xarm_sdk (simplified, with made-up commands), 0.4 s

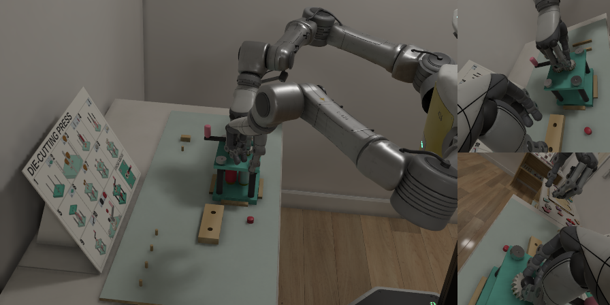R 610 13 155, 0 5 -100, 17 98 5, 6, tips 17 39 134, 26 64 135, 6 57 134, -11 47 60. L 596 237 231, 0 -1 -100, -63 78 0, 30, tips 15 -28 134, 26 -73 135, 7 -74 135, -11 -44 71. Base. Camera 562 1414 958, 6 -86 -51, -99 -10 5
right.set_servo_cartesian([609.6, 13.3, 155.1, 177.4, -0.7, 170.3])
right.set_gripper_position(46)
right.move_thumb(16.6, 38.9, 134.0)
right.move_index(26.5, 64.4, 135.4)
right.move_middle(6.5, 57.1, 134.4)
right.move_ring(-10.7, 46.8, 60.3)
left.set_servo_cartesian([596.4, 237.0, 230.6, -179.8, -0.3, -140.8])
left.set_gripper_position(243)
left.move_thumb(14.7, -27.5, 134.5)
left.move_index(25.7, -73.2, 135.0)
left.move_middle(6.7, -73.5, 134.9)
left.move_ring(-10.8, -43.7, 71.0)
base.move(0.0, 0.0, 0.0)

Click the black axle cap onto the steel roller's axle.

right.set_servo_cartesian([609.6, 13.3, 158.8, 177.4, -0.9, 170.3])
right.set_gripper_position(0)
right.move_thumb(17.3, 65.4, 122.5)
right.move_index(22.2, 45.1, 127.4)
right.move_middle(6.4, 51.1, 131.4)
right.move_ring(-10.7, 46.9, 60.3)
left.set_servo_cartesian([597.2, 237.2, 230.3, -179.9, -0.3, -140.8])
left.move_thumb(15.0, -27.6, 134.5)
left.move_index(25.7, -73.3, 135.0)
left.move_middle(6.6, -73.6, 134.9)
left.move_ring(-10.8, -43.7, 71.1)
base.move(0.0, -0.1, 0.0)
